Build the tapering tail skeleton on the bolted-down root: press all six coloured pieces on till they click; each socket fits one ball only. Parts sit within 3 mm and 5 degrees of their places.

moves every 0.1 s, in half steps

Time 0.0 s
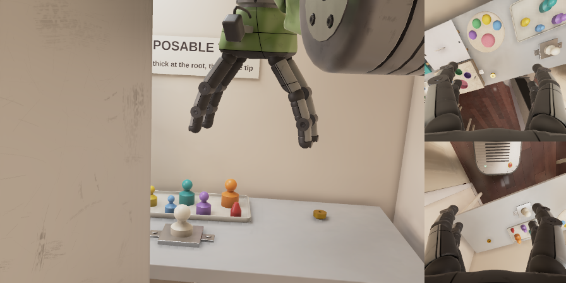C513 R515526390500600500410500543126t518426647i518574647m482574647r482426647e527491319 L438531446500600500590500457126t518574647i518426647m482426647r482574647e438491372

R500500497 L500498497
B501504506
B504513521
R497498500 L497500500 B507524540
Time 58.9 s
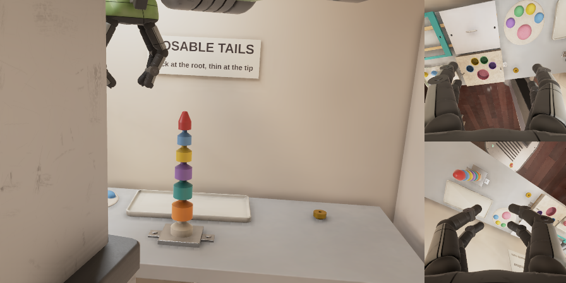C513 R466516436499600499409499459046t519469647i518531646m482531646r482470646e499480371 L405531448500600500596500473126t518574647i518426647m482426647r482574647e418491375

done
